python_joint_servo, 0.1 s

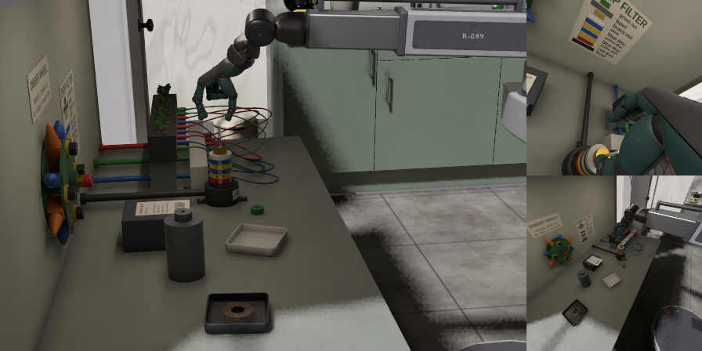R joints 8 92 175 -14 -58 23, 802 -134 1031, 0 0 -100, 88 -47 0, 48, tips 15 16 122, 24 79 123, 6 79 123, -8 31 77, -18 32 69. Torso joints 705. Camera 907 1580 1486, -12 -94 -33, -99 13 -2
arm.servo_j([0.147, 1.611, 0.175, -0.237, -1.011, 0.405])
arm.gripper.move(0.048)
arm.move_thumb(0.015, 0.016, 0.122)
arm.move_index(0.024, 0.079, 0.123)
arm.move_middle(0.006, 0.079, 0.123)
arm.move_ring(-0.008, 0.031, 0.077)
arm.move_little(-0.018, 0.032, 0.069)
torso.move(0.705)

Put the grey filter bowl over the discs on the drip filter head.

arm.servo_j([0.063, 1.608, 0.184, -0.266, -1.017, 0.458])
arm.move_little(-0.018, 0.032, 0.070)
